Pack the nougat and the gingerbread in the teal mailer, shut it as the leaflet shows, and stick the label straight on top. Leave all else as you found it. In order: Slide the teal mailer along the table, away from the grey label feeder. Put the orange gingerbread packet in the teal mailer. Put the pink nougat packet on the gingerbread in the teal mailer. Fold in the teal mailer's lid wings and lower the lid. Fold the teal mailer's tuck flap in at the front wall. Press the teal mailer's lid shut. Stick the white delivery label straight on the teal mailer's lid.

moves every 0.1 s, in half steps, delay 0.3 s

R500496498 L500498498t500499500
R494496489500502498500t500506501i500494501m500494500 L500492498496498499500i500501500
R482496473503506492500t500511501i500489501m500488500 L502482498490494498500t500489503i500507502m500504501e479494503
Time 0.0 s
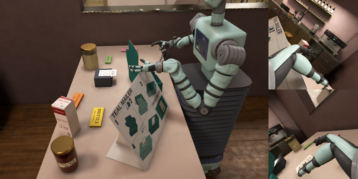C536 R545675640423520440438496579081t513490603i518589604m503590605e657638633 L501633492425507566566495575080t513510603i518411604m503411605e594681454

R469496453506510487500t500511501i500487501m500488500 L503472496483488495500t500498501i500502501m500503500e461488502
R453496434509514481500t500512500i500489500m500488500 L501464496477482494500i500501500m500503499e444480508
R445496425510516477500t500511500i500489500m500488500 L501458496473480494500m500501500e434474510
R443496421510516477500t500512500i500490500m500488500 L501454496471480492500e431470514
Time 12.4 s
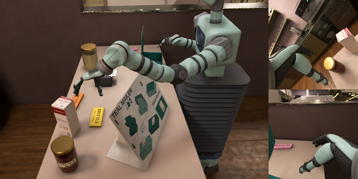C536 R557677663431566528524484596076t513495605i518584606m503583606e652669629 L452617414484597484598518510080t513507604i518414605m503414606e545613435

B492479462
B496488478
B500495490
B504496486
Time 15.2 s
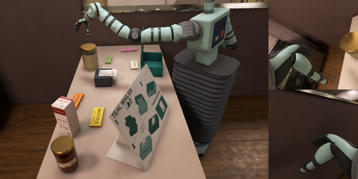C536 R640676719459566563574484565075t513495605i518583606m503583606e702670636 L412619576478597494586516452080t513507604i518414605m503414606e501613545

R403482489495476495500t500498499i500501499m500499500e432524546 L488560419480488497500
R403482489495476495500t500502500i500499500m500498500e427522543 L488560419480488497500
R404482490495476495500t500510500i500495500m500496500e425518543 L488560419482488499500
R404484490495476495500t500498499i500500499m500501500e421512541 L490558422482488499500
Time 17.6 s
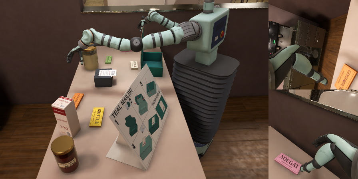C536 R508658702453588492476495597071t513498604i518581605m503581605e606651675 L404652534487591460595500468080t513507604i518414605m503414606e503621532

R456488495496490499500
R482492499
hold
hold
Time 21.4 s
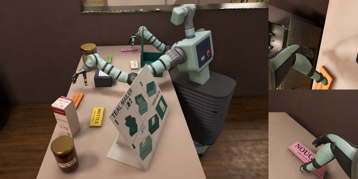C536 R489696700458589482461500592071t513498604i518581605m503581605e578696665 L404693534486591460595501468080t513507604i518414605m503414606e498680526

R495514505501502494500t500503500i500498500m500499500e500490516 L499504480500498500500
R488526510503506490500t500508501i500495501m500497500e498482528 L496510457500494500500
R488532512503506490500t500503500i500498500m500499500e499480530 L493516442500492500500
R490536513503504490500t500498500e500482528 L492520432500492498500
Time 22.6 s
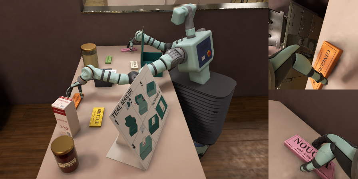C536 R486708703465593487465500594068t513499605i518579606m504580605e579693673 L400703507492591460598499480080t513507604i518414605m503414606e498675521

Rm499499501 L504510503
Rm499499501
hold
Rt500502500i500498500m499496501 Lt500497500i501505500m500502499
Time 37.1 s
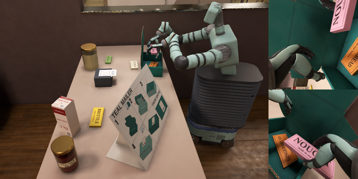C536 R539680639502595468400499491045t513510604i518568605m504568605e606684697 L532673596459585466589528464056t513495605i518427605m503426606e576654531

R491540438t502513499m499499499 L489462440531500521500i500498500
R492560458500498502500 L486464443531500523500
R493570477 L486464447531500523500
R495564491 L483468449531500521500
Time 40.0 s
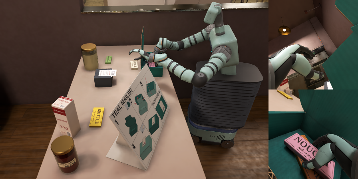C536 R535704614503595469401499487052t513507605i518571606m503571604e605691680 L497656562416546529552584517054t512494605i518428605m503427606e598666501

R504484503
R503464505
R504442515
R507426533
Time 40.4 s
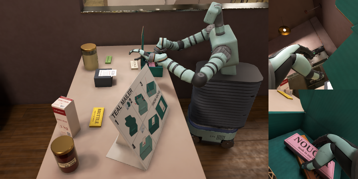C536 R535703614503595469401499487060t513503605i518575606m503575605e605691680 L497656562416546529552584517054t512494605i518428605m503427606e598666501

R512424554500502502500i500501500
R517430575499504508500t500505500i500498500m501498500
R517446586500506516500t500502500i500499500
R517466586500512524500t500502500m500499500
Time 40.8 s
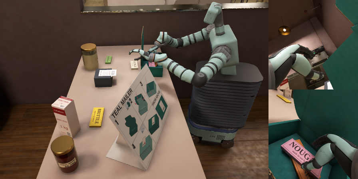C536 R536690619503595469401499487060t513503605i518575606m503576606e602686682 L497656562416546529552584517054t512494605i518428605m503427606e598666501

R518480584499514530500t500507500i500496500m500497500
R516488581499516534500t500501500i500501500m500499500
R514492579499516534500t500506500i500497500m500497500
R513490577499516534500t500497500i500500499m500500499
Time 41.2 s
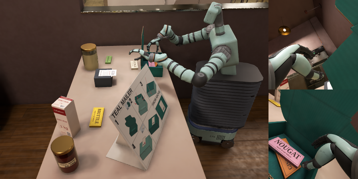C536 R538681637487594469401484494056t513506605i518574606m504574606e606686696 L497656562416546529552584517054t512494605i518428605m503427606e598666501

R509488574499516534500i500499500
R506486570499516534500m500501500
R499480562499516534500
R490472555499516532500
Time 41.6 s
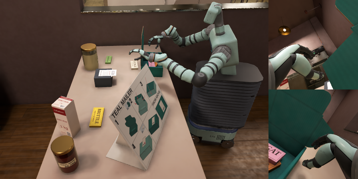C536 R540678654459586471409458506051t513509605i518572605m504572605e617695708 L497656562416546529552584517054t512494605i518428605m503427606e598666501

R479464545499516534500
R466454535499516534500
R452444523499516534500
R438432511499516534500
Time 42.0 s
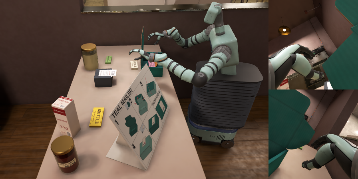C536 R537673668435572476424437517054t513506605i518572606m504573605e627701714 L497656562416546529552584517054t512494605i518428605m503427606e598666501

R427438503499514530500
R415456501499510522500
R421476502498506514500
R439492501
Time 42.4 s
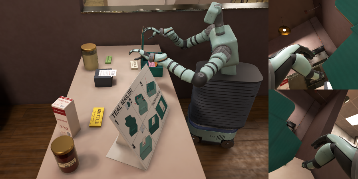C536 R524660672417553484445421525054t513506605i518572606m504573605e623701709 L497656562416546529552584517054t512494605i518428605m503427606e598666501

R464498501500500502500
R488498500
hold
hold
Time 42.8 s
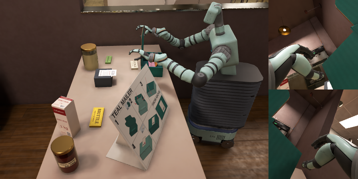C536 R508656673412546487452416527054t513506605i518572606m504573605e614696701 L497656562416546529552584517054t512494605i518428605m503427606e598666501

hold
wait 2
R501498504
hold
hold
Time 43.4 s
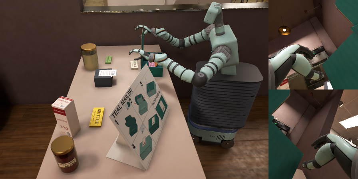C536 R508656672412546487452416527054t513506605i518572606m504573605e613695701 L497656562416546529552584517054t512494605i518428605m503427606e598666501

hold
R508496489 L508496513e493498507
R513494478 L517496523
R517494478 L521496519500500500500
R521498485 L524496514
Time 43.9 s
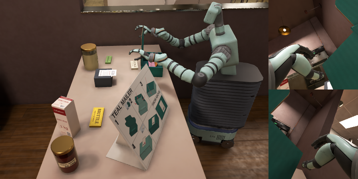C536 R507656673412546487452416527054t513506605i518572606m504573605e613695701 L497656562416546529552584517054t512494605i518428605m503427606e598666501

R524496489 L527494510
R528496492e508508503 L529496506
R532498489e510510503 L531496507
R533496483 L534496513
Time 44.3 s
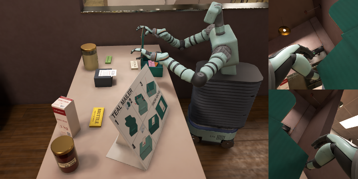C536 R511656668412546487452416527054t513506605i518572606m504573605e614697698 L501656566416546529552584517054t512494605i518428605m503427606e598666501

R534496477 L540496518t504501500
R533496471 L541496524
R532496464t507498500 L538496532t508502500
R526498461t508498500 L533498535t508502500e485514516
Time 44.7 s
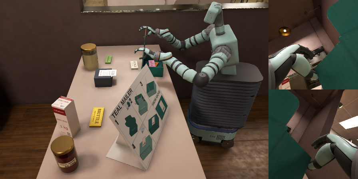C536 R517656666412546487452416527053t508507604i518572606m504573605e616700699 L507656567416546529552584517053t507493604i518428605m503427606e600665499

R520500459t507498500 L528500539
R517500458 L524498540
R512498461 L519498537
R507496469t502499500 L513496532
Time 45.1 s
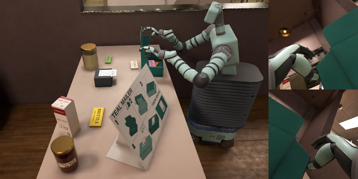C536 R523656659412546487452416527054t512507604i518572606m504573605e617703694 L515656573416546530552584517054t513494604i518428605m503427606e600667499

R505496483t501499500 L509496520t501500500
hold
Rt500499500 L504496503t500500501
hold
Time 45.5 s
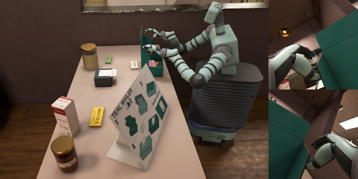C536 R526656650412546487452416527055t515506604i518572606m504573605e617705687 L519656580416546529552584517055t515495604i518428605m503427606e596671504

R502498500498498498500 L502496502500502498500
R497498504494492489500e490488513 L497498504504508488500
R495498509489484480500t500500501 L493498503507516479500t501500500
R493498509486480476500 L491498503508520475500e507458483
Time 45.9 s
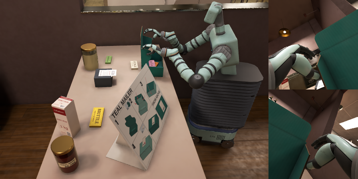C536 R526656650412546487452416527055t514505604i518572606m504573605e617705687 L519656581416546530552584517054t514494605i518428605m503427606e596672505

R491500505484480473500 L493498503508520475500t501500499e509456483
R493500503486480472500t501500500 L494500501508520473500
R493500503486480474500 L494500501508520473500
R494500501486480474500t502499499 L493500503508520473500t502501500
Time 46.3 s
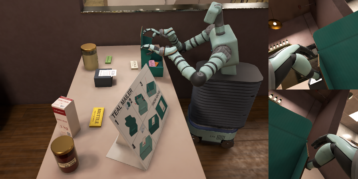C536 R524657650423557472437428527054t512506605i518572606m504573605e614702690 L518657582429557542566573514054t512494605i518428605m503427606e597666502

R492502499484480473500 L495500505508520473500
R492502499484482473500 L495500505508520475500
R494502497486480474500t503500500 L495500507508520475500t503501500
R495502495486480474500 L495502507508520473500
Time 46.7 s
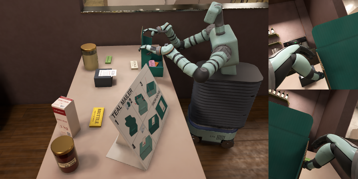C536 R523658650442568455419445522055t512506605i518572606m504573605e611696693 L516659583449566555582557506054t512494604i518428605m503427606e599657499

R495502495486480474500t503501500 L497502510510520473500
R495504493486480474500 L496502512510518475500
R498504490485482478500t502504500i500499500m500497500 L498502514507518479500t503496501i500503500m500503500
R502500488490490497500t501506501i500497500m500495500 L504500515507512495500t502493501i500505500m500505500
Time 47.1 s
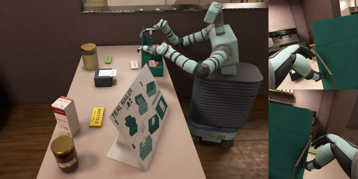C536 R521660648465572440407466514055t512505604i518572606m504573605e607690694 L515660584473570566592540496055t511495604i518428605m503427606e598650500

R506498489495496517500m500495500 L512498514508504513500t501494500i500505500m500505500
R512500488498498528500t501505500i500496500m500495500 L516500513507500523500t501496500i500505500m500505500
R516502486497500532500t501504500i500496500m500495500 L520502513508500526500t501496500i500505500m500505500
R520504487497500532500t501504500i500496500m500495500 L524504514508502526500t501496500i500505500m500506500
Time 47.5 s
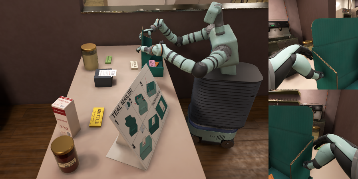C536 R521661646478569431403475506049t512509604i518571606m504570605e605686693 L515661587486568572594532488048t512491605i518431605m503430606e596649502

R524504487497500530500t501504500i500495500m500495500 L528504514508502526500t501496500i501500500m500506500
R528504488498500528500t501504500i500495500m500495500 L531506511507502523500t501496500i500499500m500506500
R532506491498498526500t501504500i500499500m500495500 L533508507507500521500t501495500m500506500
R535510493499498520500t501499500m500495500 L536510503506500517500t501495500m500506500
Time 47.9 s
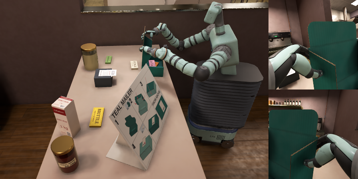C536 R524662643463561430412453506040t512513605i518566606m504564605e610695692 L519661589474560576586550489039t512488604i517436605m503437606e599654499

R537512494498500516500m500495500 L538512502504500513500t501501500m500506500
R535514493498500514500t501501500i500498500m500499500 L536514501504500511500t502491498i500506499m500504498
R535518495500498512500t502509499i500494499m500498499 L535518499504500511500t503481496i500513498m500506497
R533520497500498512500t502510499i500494499 L533520499502500510500t504473492i500517496m500509495
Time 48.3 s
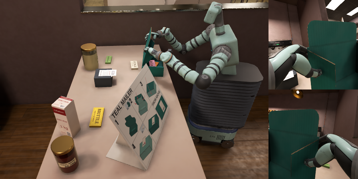C536 R530664641454553429421439506035t511514605i518565606m504558606e617705691 L526663590467552578578562491034t511485605i517434605m503442606e603667497

R531522499498500512500t502509499i500494499m500495498 L531522499502500510500t503479494i500513497m500510496
R527518498498500512500t502509498i500495499m500494498 L526522500503500509500t502484495i499515496m501514495
R521514497498500510500t501509498i500495499m500494498 L520520499503500507500t501490497i499513496m501513496
R514510498499500506500t501509498i500495499m500495499 L514516498501500506500t501490496i500512496m500513496
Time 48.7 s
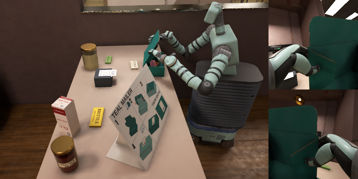C536 R537668640449548428427432506029t512518604i518560605m504558605e625712691 L533667590463548580572569493012t513470601i518443604m503446604e609679496

R510506500499500504500 L508512499t500489496i500509497m500511497
Rt502508499i500497500m500496500 L504506499t500488495i500508498m500510497
Rt502509499i500496500m500495499 Lt500487495
Rt502511498i500495499m500494498 Lt501485494i500508498m500511496
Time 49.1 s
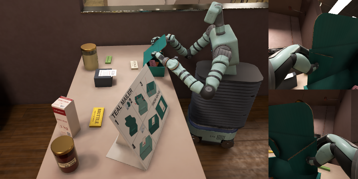C536 R541671640446544428432427506020t511522603i518555604m504554604e631717690 L537671589460544581568573494001t513466601i518451602m504452603e614687497

Rt502512497i500494498m500493498 Li499509497m501512496
Rt502513497i500493498m500493498 Lt500484493
Rt502512497i499493498m500493498
Rt502512496i499493498m500493497 Li500508497
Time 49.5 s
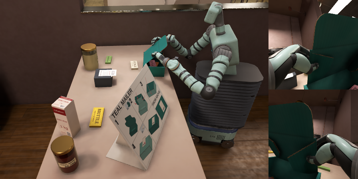C536 R541672640446544428432427506014t512525603i518552604m504552605e632718690 L537671589460544581568573494001t513466602i518453603m503453604e614688497

Rt501512496i500492498m500492498
hold
Ri500493498m501493498
Rt500512496i499493497m501493497
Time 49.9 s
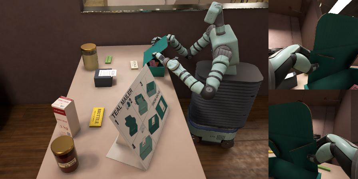C536 R541671640446544428432427506005t513530603i517548603m503548604e632718690 L537671589460544581568573494001t513467603i517454603m506454605e614688497

Rt500511497i499494498m501494498
R501498504t500504498i500498499m500498499
Rt500499500i501501500m499501500
R501498506t500499500i501502500m499502500
R503498509t500499500i500502500m499502500
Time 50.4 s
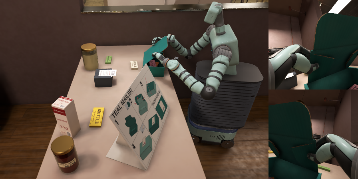C536 R541671640446544428432427506001t513532603i517546603m504546604e632718690 L537671589460544581568573494001t513468603i518454603m506454605e614688497

R502498510t500499499i500502500m500502499e501500504 L500500502500500500500t500482492i500506497m498511494
R502498512t500497499i500504500m500505499e501500506
R504498515t500495500i500507501m500509500e502500510
R506498517t500495501i500507502e504498515
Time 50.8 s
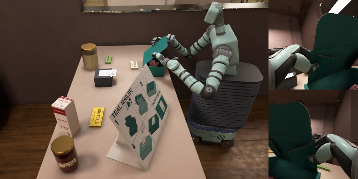C536 R541672641446544428432427506009t513528604i518549604m503549605e632717691 L537671589460544581568573494001t513468603i518454603m506454605e614688497

R505496521t500495501i500504501m500504501e503496519
R503494523500498500500t500496501e501492522
R500490528500492498500t500499500i500501500e494480538
R499482534503486494500t500504500i500499500m501498500
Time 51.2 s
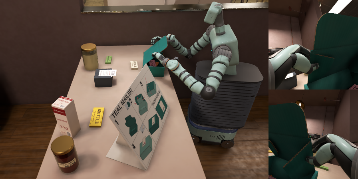C536 R542672644446544428432427506022t513522604i518555605m503557605e633718693 L537671589460544581568573494001t513467603i518454603m507454604e614688497

R495464530504480488500t500506500i500496500m501495500
R489446519504474484500 Lm498512493
R492436497506468485500t500505500i500496500m500495500
R500438476507468483500t500504500i500496500m500495500
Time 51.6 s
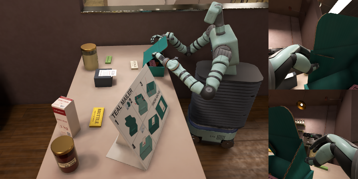C536 R542670650451546426430428502025t513519604i518557605m503558605e632713702 L537671589460544581568573494001t513467603i518454603m507454604e614688497

R509450455505468483500t500504500i500496500m500495500
R517462440504468484500t500504500i500496500m500495500
R523470431506468485500t500505500i500495500m500495500
R525474429507468483500t500505500i500495500m500495500
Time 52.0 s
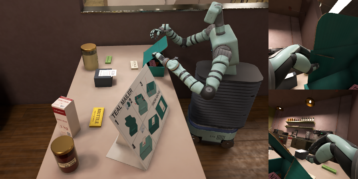C536 R541658649475554420424438482013t513526604i518552605m504551605e621696712 L537671589460544581568573494001t513467603i518454603m507454604e614688497

R525474427505468483500t500505500i500495500m500495500
R525474427505468483500t500505500i500495500
R525474429507468483500i500497500m500499500e459458447
R525474429506468485500t500507498i499495498m500497499
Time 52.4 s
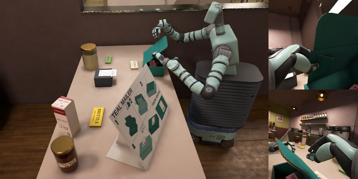C536 R546652634503559419423449460002t513531605i518546605m504545605e611684708 L537671589460544581568573494001t513467603i518454603m507454604e614688497

R525474427504468484500t501515494i498489495m500494497 Li499505498m497513493
R525476427505468483500m500495497
R525476427507468483500t502508497i500496498m500498499
R525478427506470485500t502502499i501500500m500501500 L500500500m500512494
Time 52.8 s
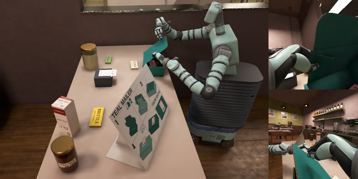C536 R552647618530561426430461440000t512535605i518542606m504542605e602674698 L537671589460544581568573494001t513467603i518454603m507454604e614688497

R530488434504474486500t501503499m500499500
R535502443504478488500m500499500 Li499506498m502511495
R536520465503486494500
R532534489
